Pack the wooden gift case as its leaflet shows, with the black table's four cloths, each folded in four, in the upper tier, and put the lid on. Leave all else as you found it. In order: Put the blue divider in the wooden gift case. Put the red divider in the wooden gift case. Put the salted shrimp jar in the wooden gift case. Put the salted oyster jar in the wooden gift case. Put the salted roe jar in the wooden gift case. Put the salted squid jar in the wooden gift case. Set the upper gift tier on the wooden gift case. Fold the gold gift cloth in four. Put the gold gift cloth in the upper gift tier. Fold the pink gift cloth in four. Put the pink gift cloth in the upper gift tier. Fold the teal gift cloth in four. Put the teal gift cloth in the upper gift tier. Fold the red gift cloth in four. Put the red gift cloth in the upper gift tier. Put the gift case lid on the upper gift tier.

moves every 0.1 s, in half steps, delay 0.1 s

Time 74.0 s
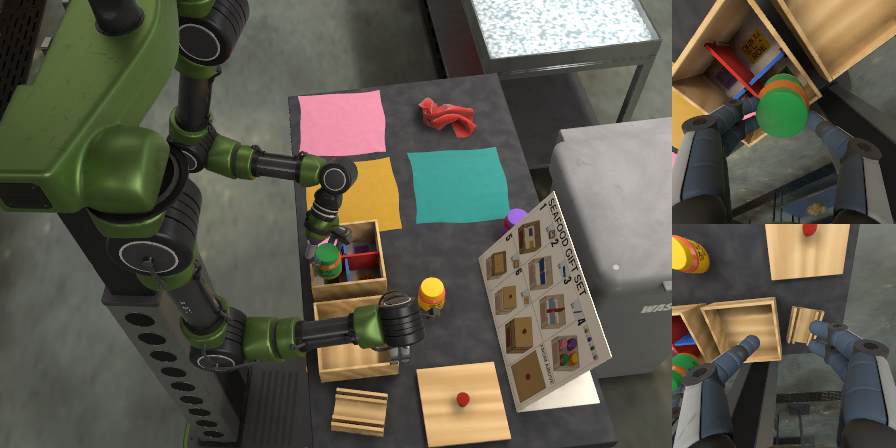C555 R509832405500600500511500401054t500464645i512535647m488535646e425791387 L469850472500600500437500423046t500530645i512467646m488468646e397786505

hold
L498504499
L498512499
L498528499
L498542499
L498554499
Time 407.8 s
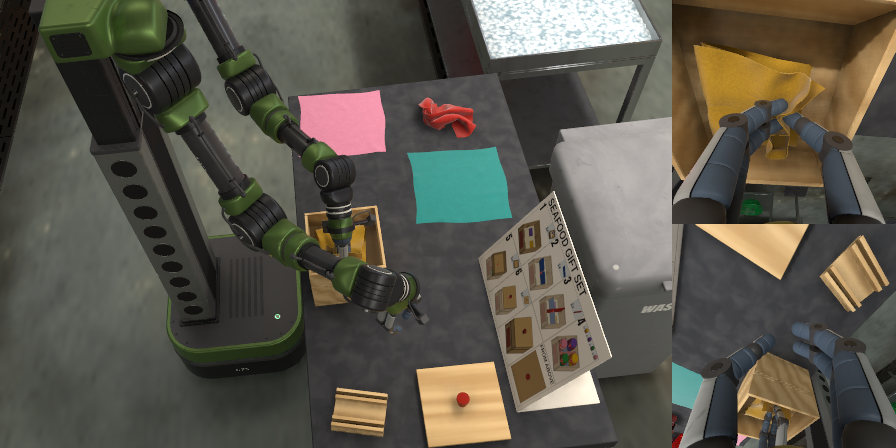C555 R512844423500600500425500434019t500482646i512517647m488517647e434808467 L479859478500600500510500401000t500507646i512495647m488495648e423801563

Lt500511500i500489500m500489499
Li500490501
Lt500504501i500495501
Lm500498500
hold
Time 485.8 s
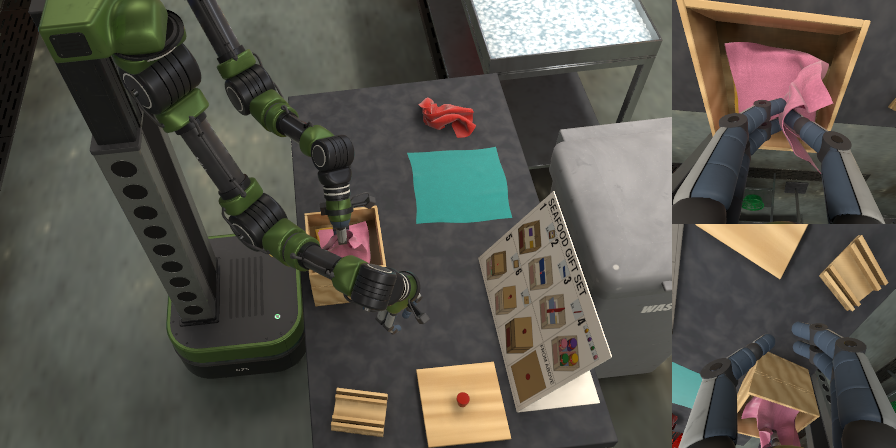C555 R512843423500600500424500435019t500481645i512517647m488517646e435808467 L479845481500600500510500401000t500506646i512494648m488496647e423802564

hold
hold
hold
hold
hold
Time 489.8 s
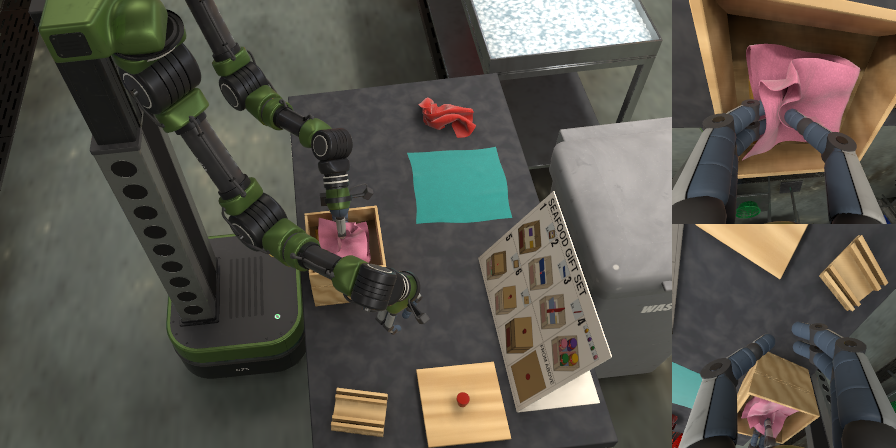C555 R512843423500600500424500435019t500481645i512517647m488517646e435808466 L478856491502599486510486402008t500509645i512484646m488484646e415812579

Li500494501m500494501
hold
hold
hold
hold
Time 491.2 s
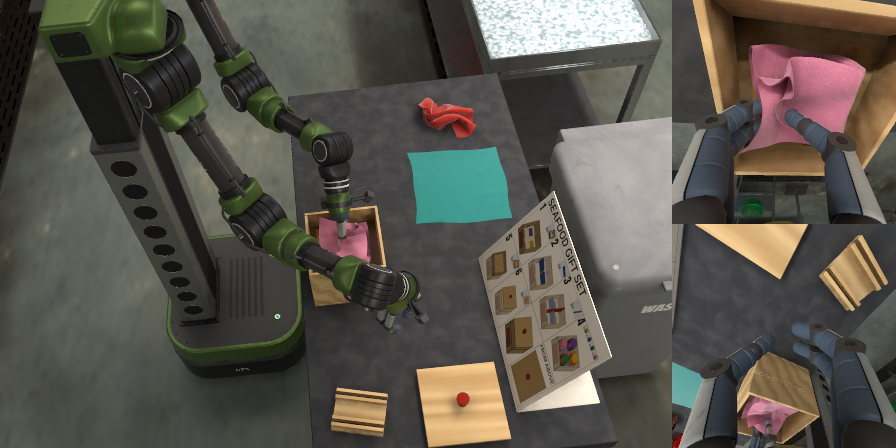C555 R512843423500600500424500435019t500481645i512517647m488517646e435808466 L478856491500600498510498401015t500509645i512478647m488477647e418809574

L498494495543500505500
L498496495543500505500
L500496496543498505500
L500496496541498504500
L497496497535500504500
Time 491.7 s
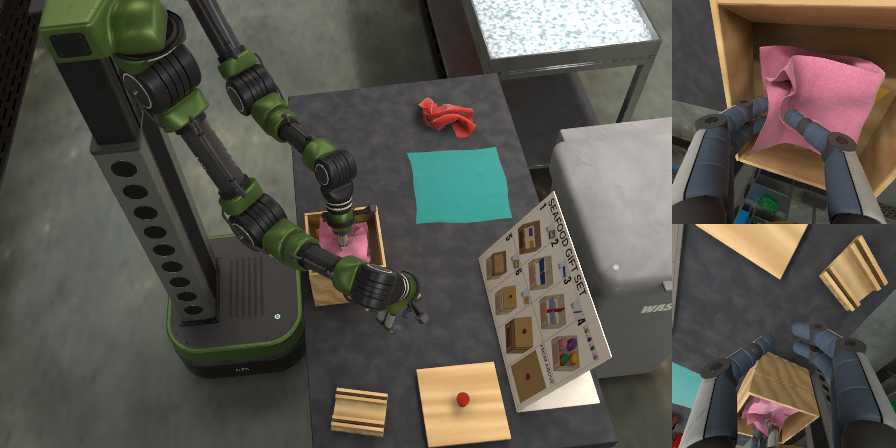C555 R512843423500600500424500435019t500481645i512517647m488517646e435808467 L478855490497595530510530405015t500509645i512478647m488477647e425797559

L496494499525500503500
L496496500515500501500
hold
L499498504
hold
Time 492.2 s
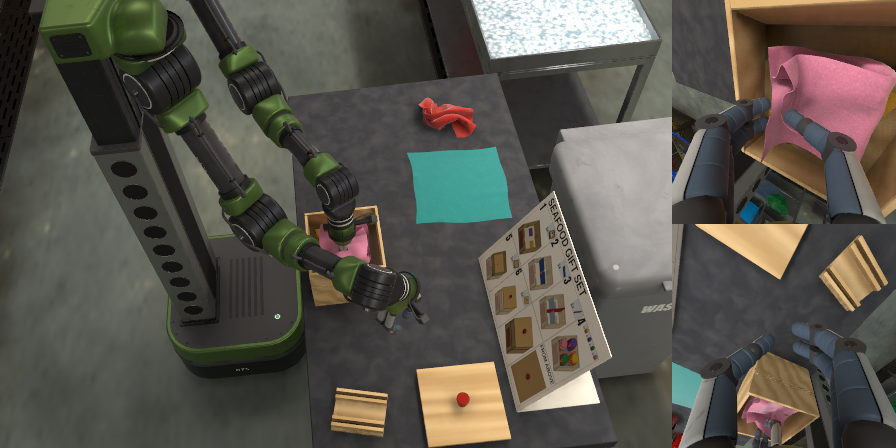C555 R512843423500600500424500435019t500481645i512517647m488517646e435808467 L478855490495588547510547412015t500509645i512478647m488477647e429787550

hold
Li500495500m500495500
Li500492501m500492501
Li500492501m500492501
Li500492501m500492501
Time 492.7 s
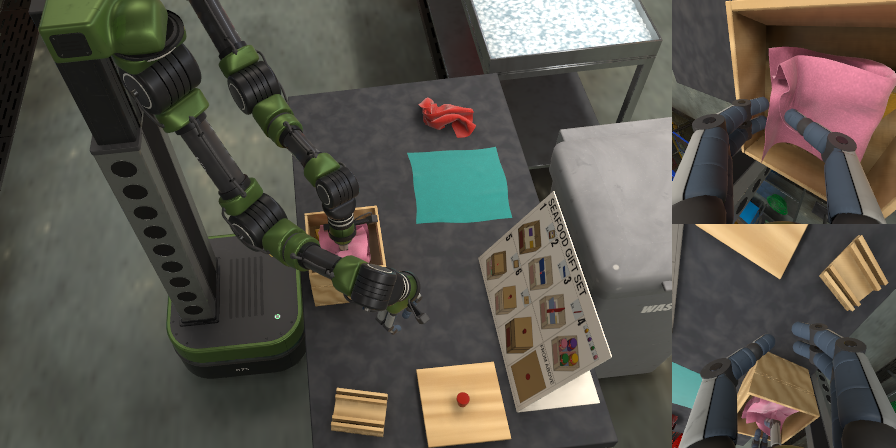C555 R512843423500600500424500435019t500481645i512517647m488517646e435808467 L478855490495588547510547412017t500509645i512475647m488475647e429787550

Li500492501m500492501
Li500492501m500492501
Li500491500m500491500
Li500491500m500491500
Li500491500m500491500
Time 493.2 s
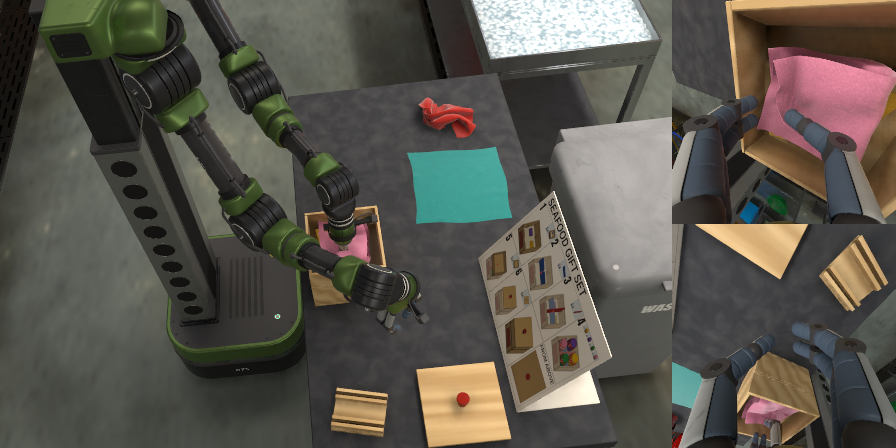C555 R512843423500600500424500435019t500481645i512517647m488517646e435808467 L478855490495588546510547412030t500509645i512462649m488462648e429787550

Li500491500m500491500
Li500491499m500491499
Li500491499m500492499
Li500493499m500494499
Li500491500m500492500
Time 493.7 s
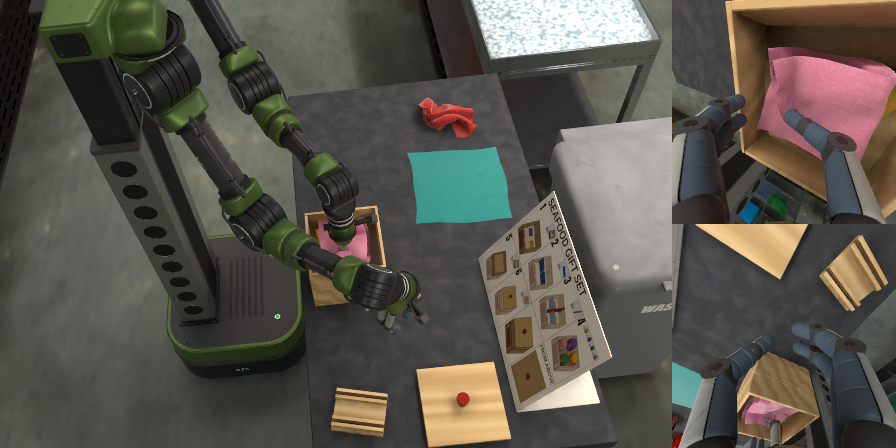C555 R512843423500600500424500435019t500481645i512517647m488517646e435808467 L478855490495588546510547412043t500509645i512449648m488449648e429787550

L495498502i500493500
L491498501i500494500m500494500
L487500500500502500500i500494500m500494500
L483500500i500494500m500494500
L478500501i500494500m500495500
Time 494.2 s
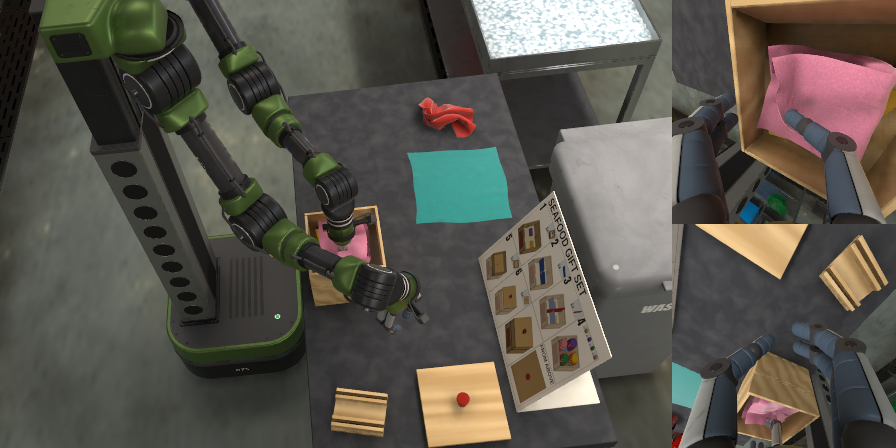C555 R512843423500600500424500435019t500481645i512517647m488517646e435808467 L478855490495588546510547412052t500509645i512439648m488440648e428787550

L476500502i500494499m500495500
L473500503i500493499m500494500
L475500506i500494499m500494499
L476500508m500495499
L476502513
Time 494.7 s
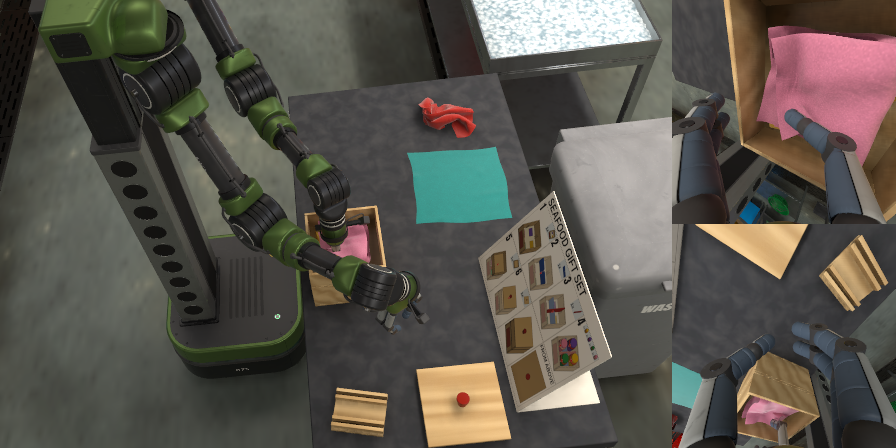C555 R512843423500600500424500435019t500481645i512517647m488517646e435808467 L473855490495588546509547412064t500509645i512427647m488429648e425790551

L480500514
L480502518m500499500
L482500519
L482502521
L484500520
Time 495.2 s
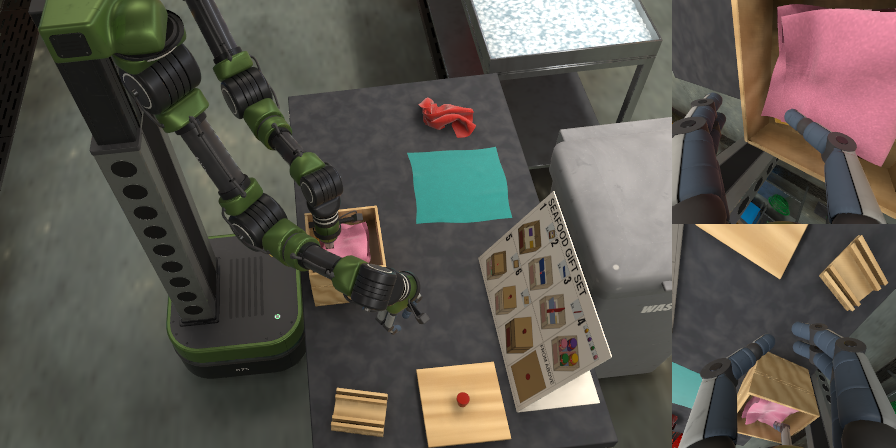C555 R512843423500600500424500435019t500481645i512517647m488517646e435808467 L469856493495588546509547412066t500509645i512426647m488426647e422796555

L485500518
L489500513
L492500510
hold
hold
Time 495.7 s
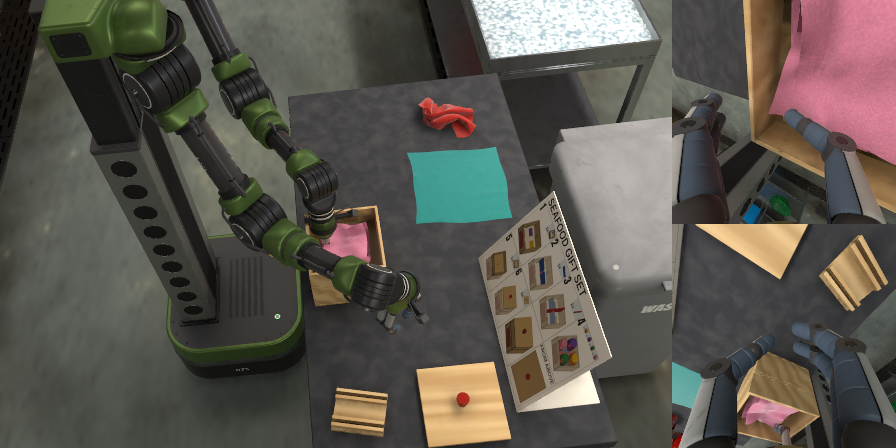C555 R512843423500600500424500435019t500481645i512517647m488517646e435808467 L467856496495588546509547412066t500509645i512426647m488426647e420799558

hold
R501498513500498500500t500496500i500505499m500505500 L497484503496500500500
R505498527500494500500t500487500i500513499m500513500 L497468508490500498500
R512498554500488500500t500480500i500521500m500521500 L495446519482500498500
R517496575500484500500t500475500i500525500m500525500 L492436538475500497500
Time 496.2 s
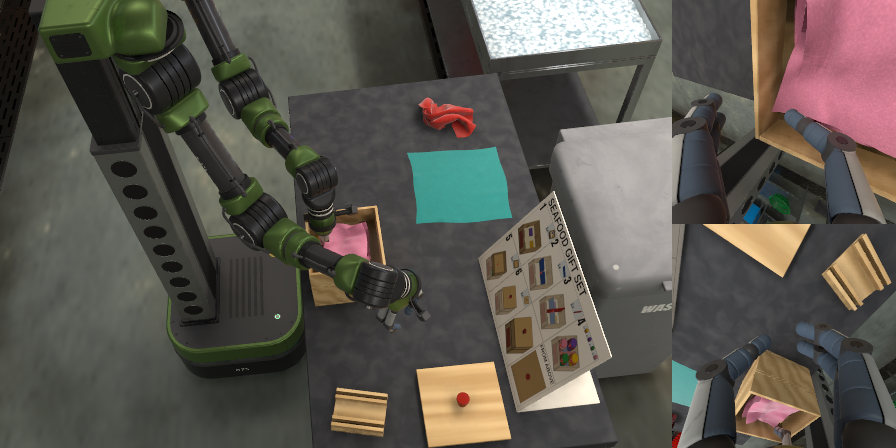C555 R512843425500600500426500433034t500474645i512525646m488525647e435808467 L467853496496590543509544410066t500509645i512426647m488426647e419800559

R525496594500482500500t500473500i500527500m500527500 L487444565474500497500
R526496603500480500500t500473500i500528500m500528500 L481464593474500497500
R526498608500478500500t500473500i500527500m500527500 L475486614475500497500
R526498608500478500500t500481500i500521499m500521499 L473500626477500498500
R528498608500478500500t500488499i500512499 L473510631479500499500
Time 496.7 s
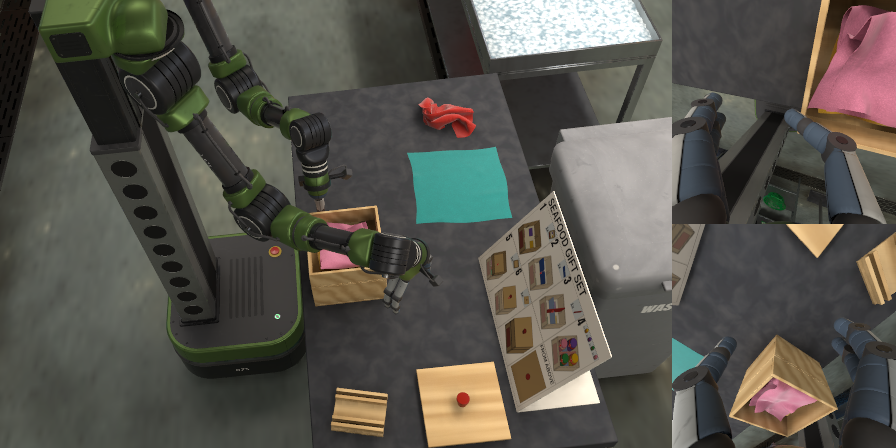C555 R518843445499600500436500423117t500432646i512566647m488566647e436810475 L464845512498597525510525404066t500509645i512426647m488426647e413812576

R529496607500478500500 L473516631481500499500
R529496607501478498500 L474524629484500498500
R527498606501478498500 L475532627485500499500
R526498608501478498500 L475540625490500498500
R526500608500478500500 L476544623492500499500
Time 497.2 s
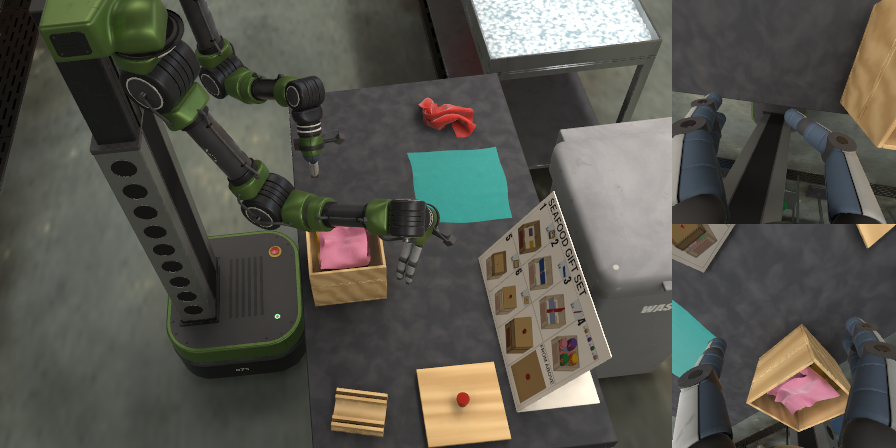C555 R526843467500600500449500414126t500425645i512574646m488574646e439811482 L460850539499599511510511401066t500509645i512426647m488426647e397821600

R524504607500476500500 L476546623492500499500
R521510606502476501500 L476548623492500499500
R514516605503474499500 L477548621492498499500
R510522606503474499500 L477546621494500500500
R507526607501474498500 L475544621494500498500
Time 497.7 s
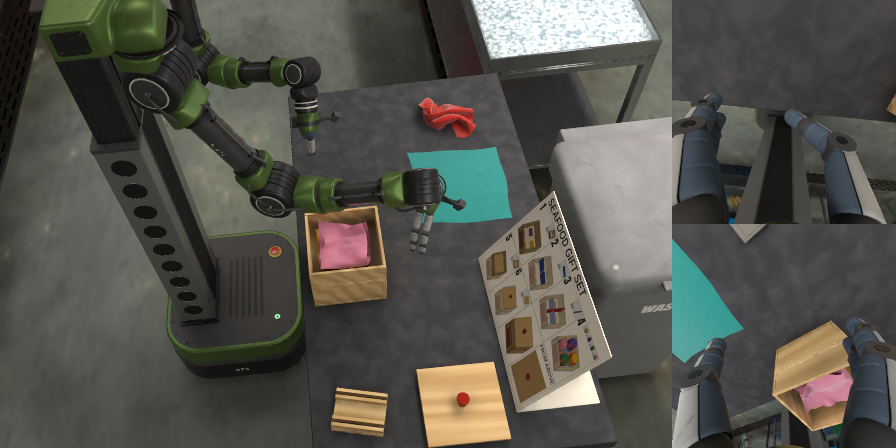C555 R531845490500600500466500406126t500425645i512574646m488574646e443810490 L456860565499600504510504401066t500509645i512426647m488426647e379822613

R507528607500474500500 L476542623494500498500
R507528607500474500500 L476538623494500498500
R508530605500474500500 L478530624
R506532605500474500500 L478522622
R505534602501474498500 L479516614
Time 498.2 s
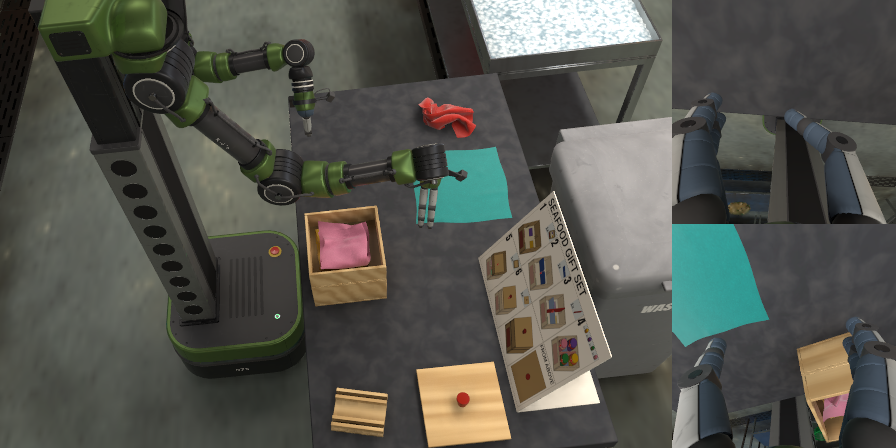C555 R534852513499600499484499401126t500425645i512574646m488574646e445809498 L452868592500600499510499401066t500509645i512426647m488426647e365820611

R502540599503478499500 L483510592
R498550593503484499500 L487508564
R495558588500488500500 L491504535
R494566585500492500500
R493568583500494500500
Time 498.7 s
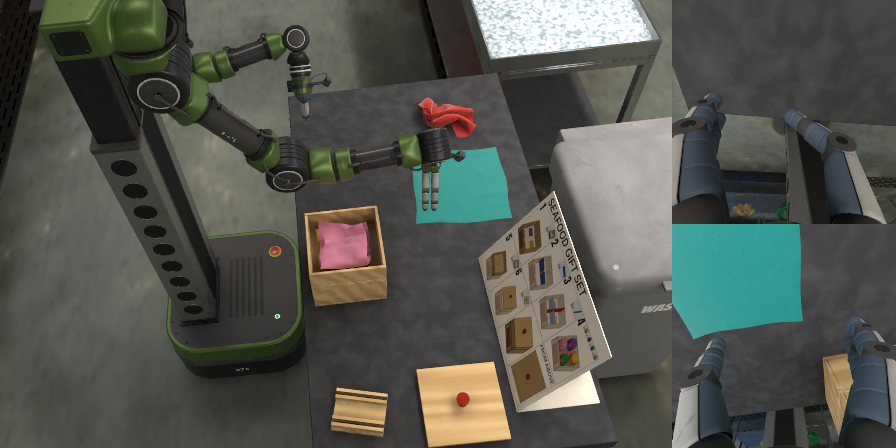C555 R535862533499600499498499400126t500425645i512574646m488574646e448807505 L450870607500600499510499401066t500509645i512426647m488426647e364820605

R490572579501494498500
R491570578501494498500 L500498500
R491568571501494498500
R491560559
R493552542
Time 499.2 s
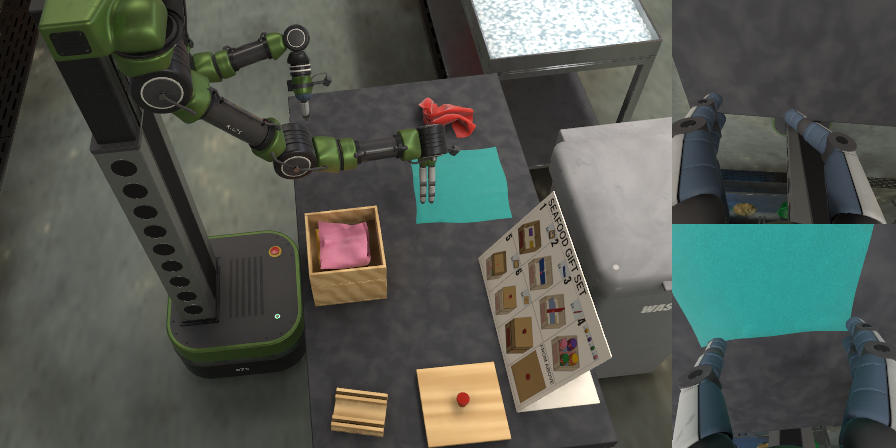C555 R534877550499600499503499400126t500425645i512574646m488574646e452804513 L450870608500600500510500401066t500509645i512426647m488426647e364820605

R496544522
R498538510
R497532501
R498528499
R498522499
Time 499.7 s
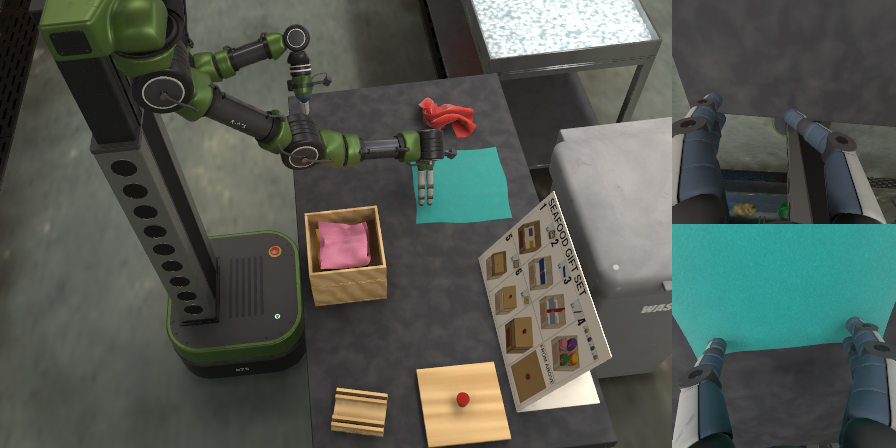C555 R533887554500600499503499400126t500425645i512574646m488574646e456800516 L450870608500600500510500401066t500509645i512426647m488426647e364820605

R498516499
hold
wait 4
L499500497
hold
L499500497
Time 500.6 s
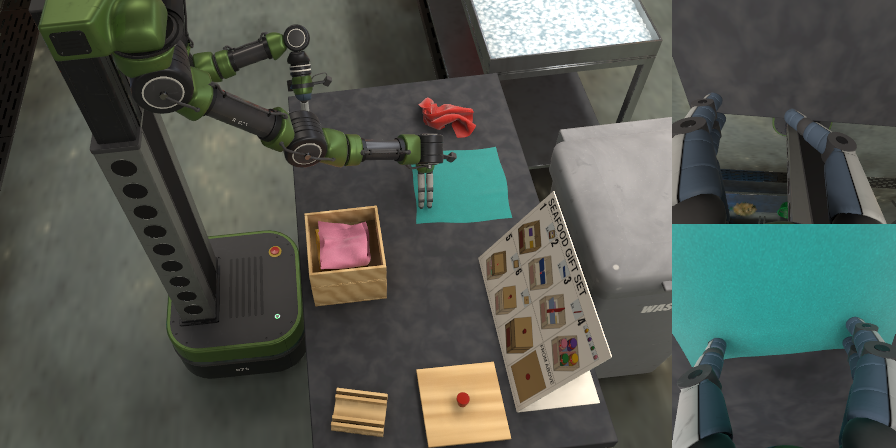C555 R533889554500600500503500400126t500425645i512574646m488574646e458798516 L450870608500600500510500401066t500509645i512426647m488426647e364820605

Rt500501501
hold
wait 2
R496500499
R492502499
R485502499
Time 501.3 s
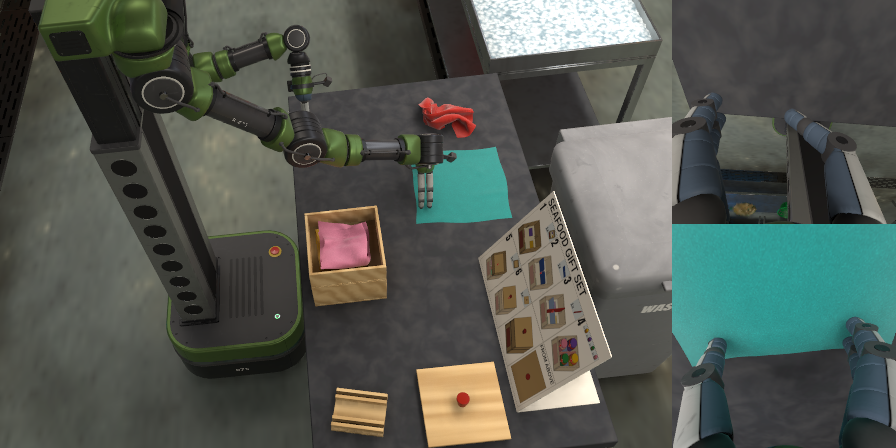C555 R533889554500600500503500400126t500425646i512574646m488574646e458798516 L450870608500600500510500401066t500509645i512426647m488426647e364820605

R475502499498498499500
R463502497t500501500
R454500498
R448502498
R445502499499498502500
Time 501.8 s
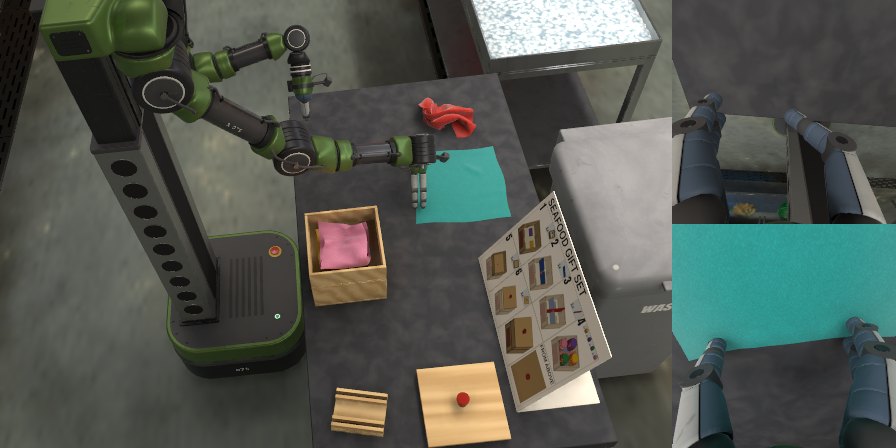C555 R528889554500600500504500400126t500425645i512574646m488574646e451804515 L450870608500600500510500401066t500509645i512426647m488426647e364820605

R445502499
R448500498
R451500499498498499500
R462500499498498499500
R473500499
